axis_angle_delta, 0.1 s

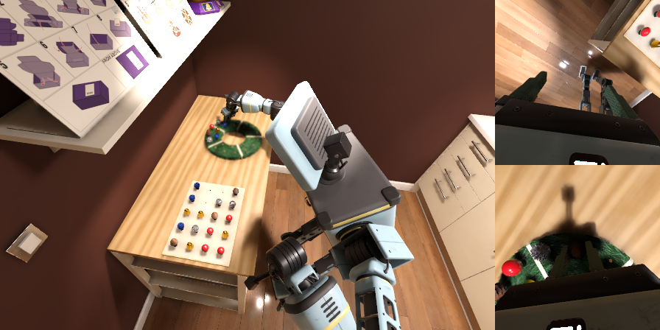R 377 -858 880, 18 -33 -93, -88 -48 0, 30. L 364 278 1104, 1 0 -100, 0 -100 0, 110. Base. Camera 499 458 1837, -14 -66 -73, -98 18 3

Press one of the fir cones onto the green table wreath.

right position: 0.0 0.0 0.2; rotation: -0.74 0.60 0.29 0.1; gripper: 4.3
left position: 0.0 0.0 0.0
base: 0.0 0.0 0.0
